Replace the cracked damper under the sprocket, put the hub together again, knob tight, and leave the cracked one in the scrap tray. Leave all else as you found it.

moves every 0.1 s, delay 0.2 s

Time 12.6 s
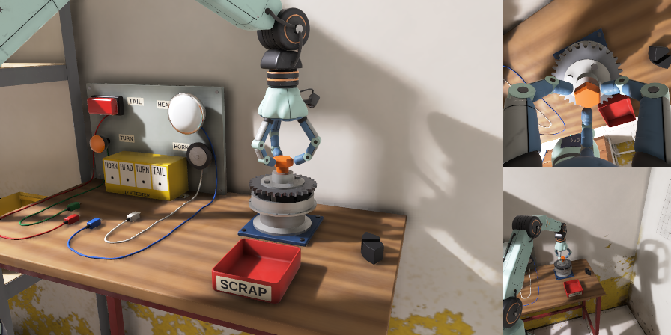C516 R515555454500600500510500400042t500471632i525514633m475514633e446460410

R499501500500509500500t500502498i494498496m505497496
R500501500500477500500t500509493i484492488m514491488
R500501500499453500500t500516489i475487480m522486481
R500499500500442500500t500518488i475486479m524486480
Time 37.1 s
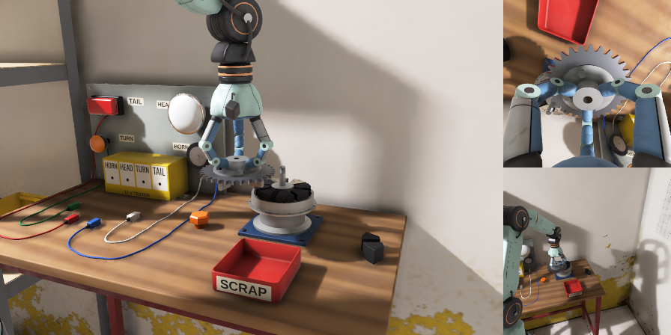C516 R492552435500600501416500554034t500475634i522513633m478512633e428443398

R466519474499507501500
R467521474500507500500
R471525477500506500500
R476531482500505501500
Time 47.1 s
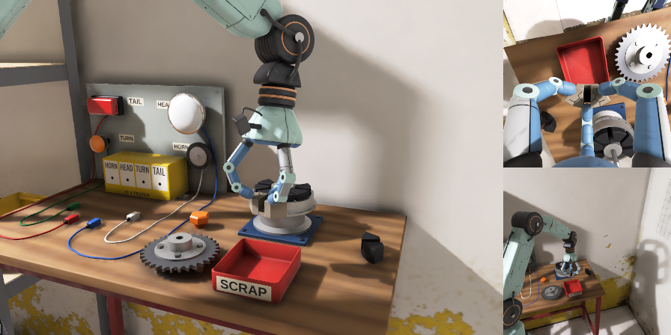C516 R505560409487597481458512590035t500473634i523513633m479512633e443451398

R497528486
R499522496499501500500
R500512500
R500505500t500507495i492493494m504497498
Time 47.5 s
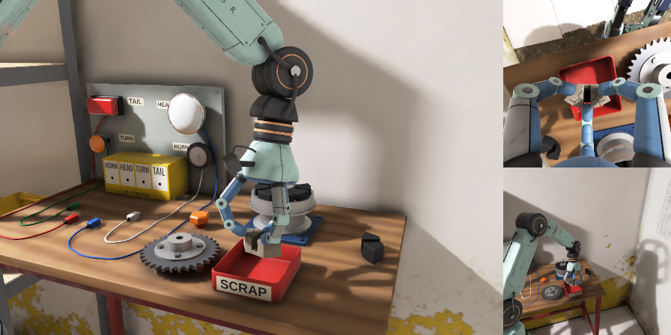C516 R502572399485597481461512591035t500473634i523513633m479512633e447454396

hold
Rt500507496
hold
hold
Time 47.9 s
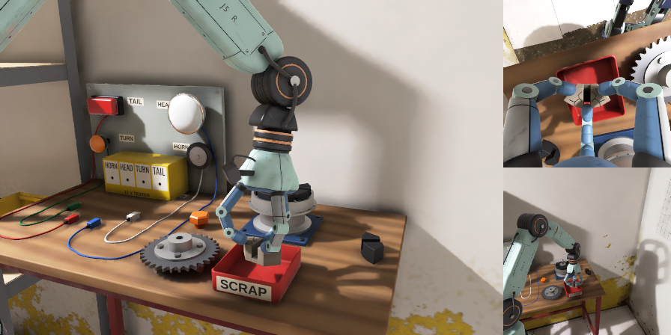C516 R502573399485597481461512591036t500473633i523513633m479512633e448454396

hold
R499508500
R498517500501500500500
R499519500
R500517500
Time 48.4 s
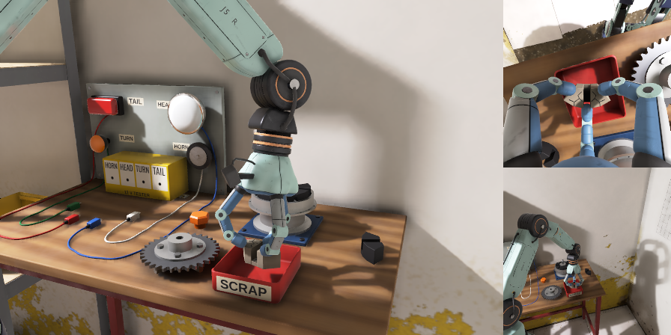C516 R502577399485597481461512591036t500473633i523513633m479512633e449455396

R500513501
R500508501t500505497i494496496m503498499
Rt500502499i498498499m501499500
Rt500499500i501500500m499500500
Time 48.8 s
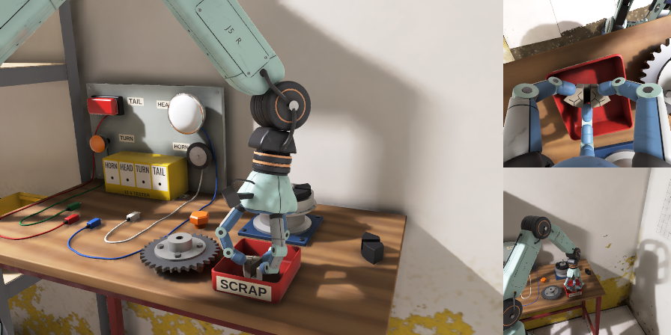C516 R502583399485597481461512592036t500473633i523513633m479512633e452458397

Rt500496500i503502500m497501500
Rt500494500i505503500m495502500
Rm492505500
Rt500498500m492505500
Rm496503499
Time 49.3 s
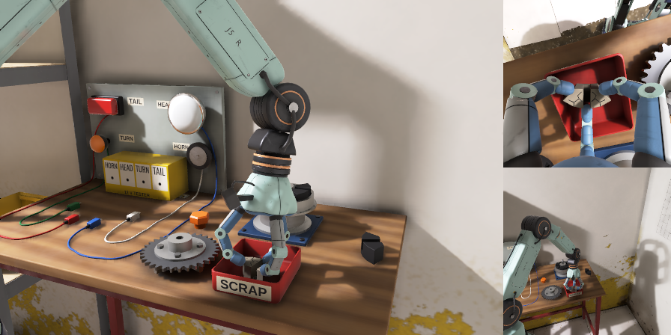C516 R502583400485597481461512592043t500469633i526514633m476513633e452458397

Rm500500499
hold
hold
R500497500t500500499
R500494500
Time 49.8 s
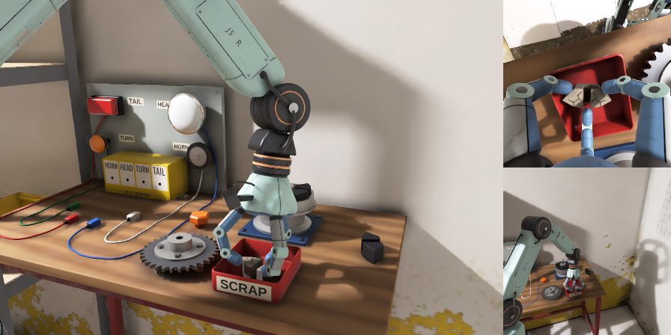C516 R502583399485597482461512592049t500468633i528516633m472516633e452458397

R500495500
hold
hold
R503487501
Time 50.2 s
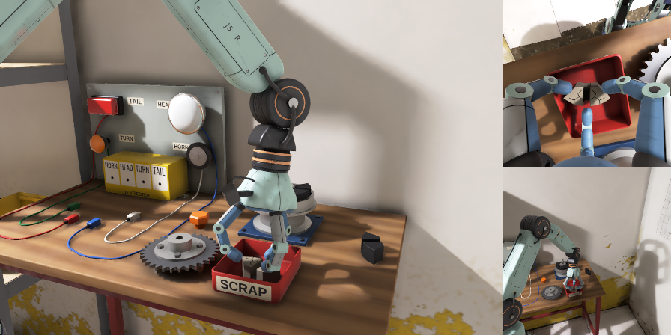C516 R502581399485597482461512592049t500468632i528516633m472516633e451457397

R507475503500499499500t500499501i500501500m500500501
R520477509502499497500
R534487515504499496500
R543495519505498495500t500500501
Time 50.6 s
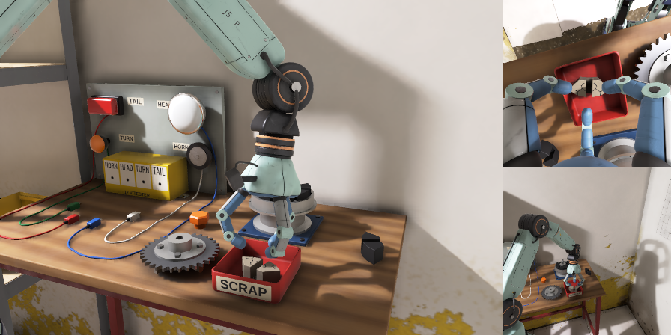C516 R504574401487597482461512591049t500467633i528516633m472516633e449455396

R546498520505497494500
R547499521505498494500
R547500520505498494500
R547500520505498494500
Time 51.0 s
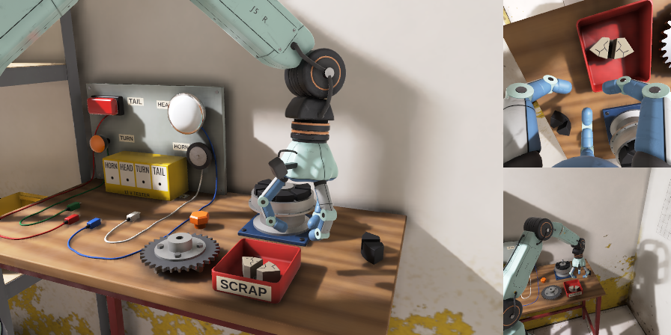C516 R523572409494599488459508591049t500467634i528516633m472516633e454460397

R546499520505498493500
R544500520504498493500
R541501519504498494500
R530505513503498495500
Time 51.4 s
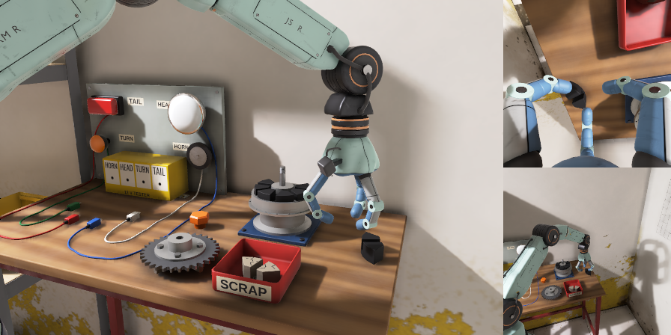C516 R543572418503600495457506590049t500467634i528516633m472516633e463471399

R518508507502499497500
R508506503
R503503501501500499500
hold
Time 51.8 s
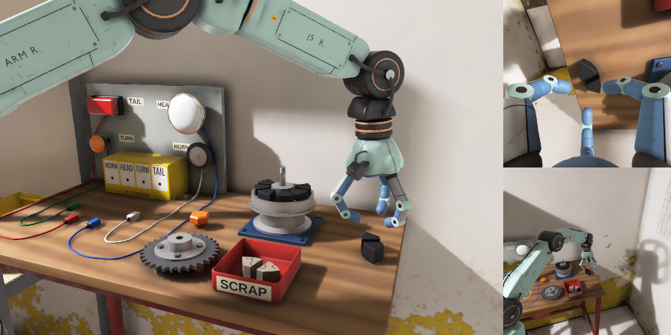C516 R554574423508600499455505589049t500467634i528516633m472516633e469482400

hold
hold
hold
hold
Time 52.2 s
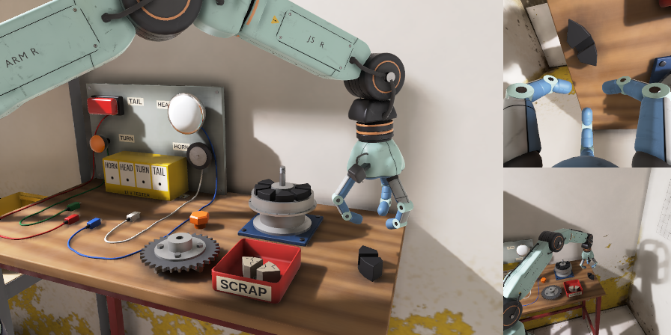C516 R555574423509600499455505589049t500467634i528516633m472516633e470483400

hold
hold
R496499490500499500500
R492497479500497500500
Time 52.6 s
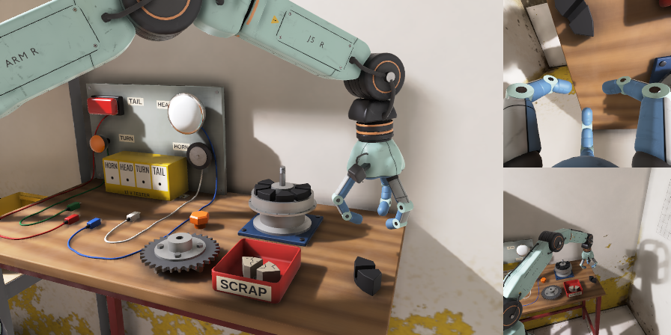C516 R555574423509600499455505589049t500467634i528516633m472516633e470483400

R489495470500496500500
R488495468500496500500
R491500475500497500500
R495506486
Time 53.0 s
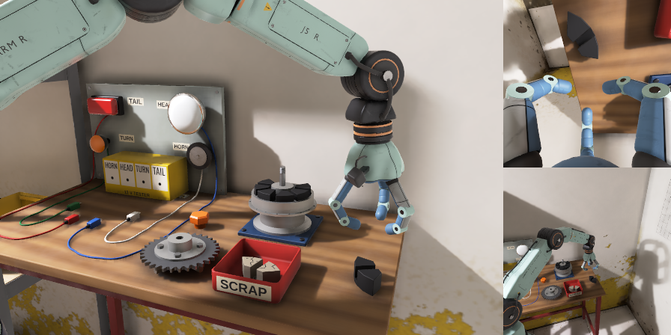C516 R551573413509600500451505587049t500467634i528516633m472516633e467477397

R498506494
R499503498
hold
hold
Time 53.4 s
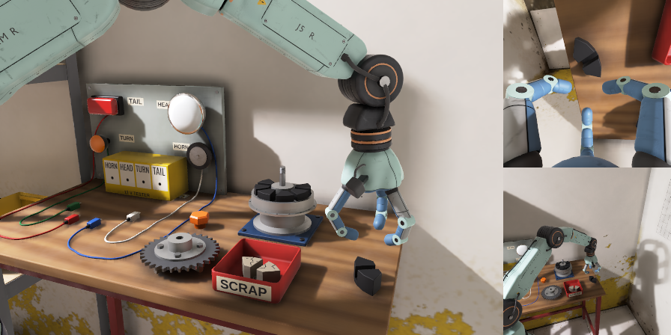C516 R549574408509600500450504586049t500467634i528516633m472516633e466473394

hold
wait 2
R496497490500497500500
R493494481500494500500
R493497480500494501500
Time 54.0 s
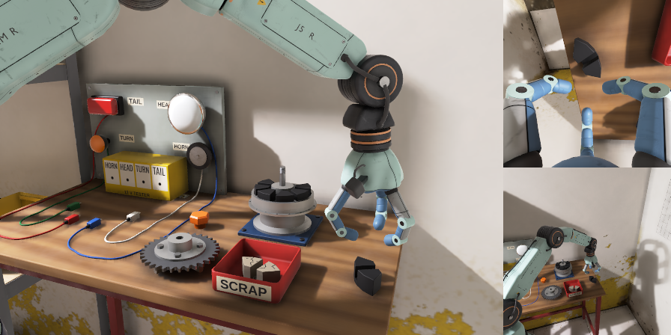C516 R549574407509600500449505586049t500467634i528516633m472516633e466473394

R495504486500496501500
R498505493
hold
hold
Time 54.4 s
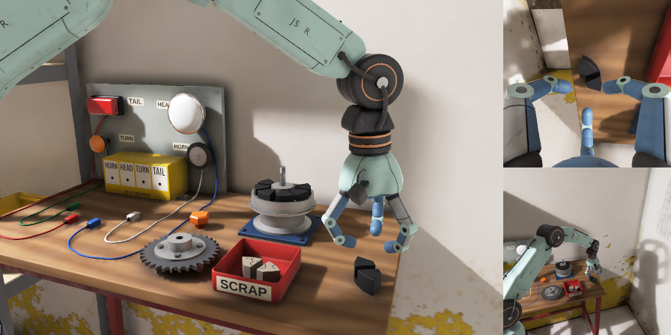C516 R546574400508600501443504582049t500467634i528516633m472516633e464470390

hold
R500500500
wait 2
R500513498t500501499i500500499m501500499
R500526497500501500500
R500528498
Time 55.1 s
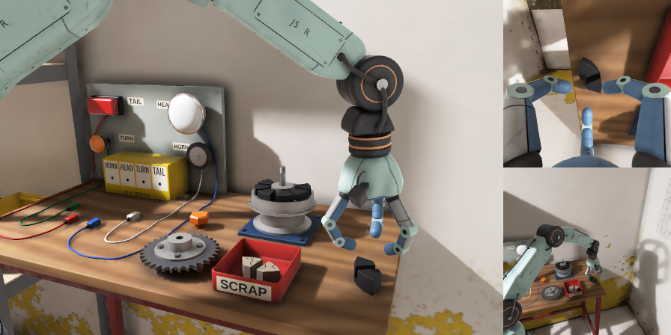C516 R546574400508600501443504582049t500467634i528516633m472516633e464469390

R500520499
R499512500
hold
R500500500
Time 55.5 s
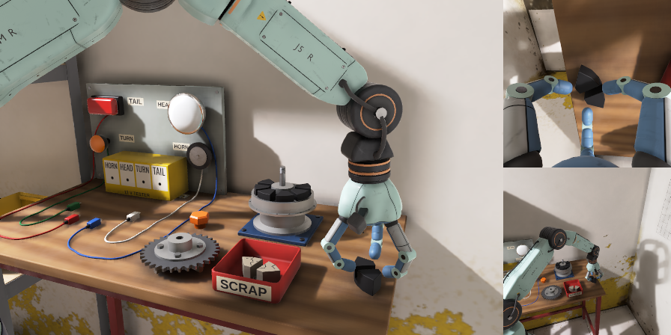C516 R546584399508600501444504583048t500468633i528516632m473516633e468474390

Rt500505499i495497500m505497500
Rt500500501i499499500m501499500
Rt500502499i495497498m504497498
Rt500507500i496498500m504497500
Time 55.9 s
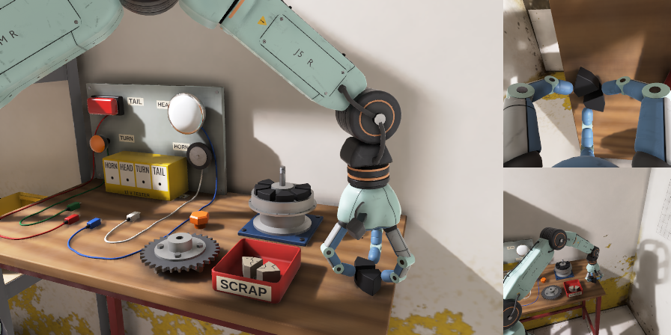C516 R546585399508600501444504583044t500470633i526515632m474515633e468474390

Rt500509499
Rt500500499m503499500
Rt500501497i494496497m507496496
Rt500503496i490493494m511494494
